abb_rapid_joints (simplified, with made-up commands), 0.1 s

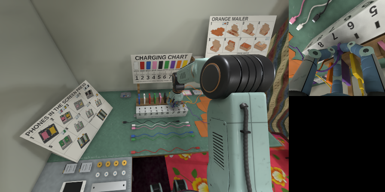R joints 6 30 93 -6 47 -24, 517 -78 104, 2 -9 -100, 93 37 -1, 2, tips 0 -4 146, 14 7 144, -4 4 145. Torso joints 245. Base. Camera 54 201 695, 70 -8 -71, -12 -99 0
MoveAbsJ [6.0,29.7,92.6,-5.5,46.9,-23.8], v10, fine, tool0;
g_MoveTo 1.6;
Set_thumb [0.0,-4.0,145.5];
Set_index [14.4,7.5,143.7];
Set_middle [-4.2,4.4,145.3];
Set_torso [244.5];
Set_base [0.0,0.0,0.0];

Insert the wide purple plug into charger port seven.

MoveAbsJ [6.1,29.9,93.9,-5.3,44.5,-29.8], v60, fine, tool0;
g_MoveTo 26.1;
Set_thumb [0.0,20.5,127.9];
Set_index [-12.7,-7.8,124.3];
Set_middle [25.2,-13.9,117.6];
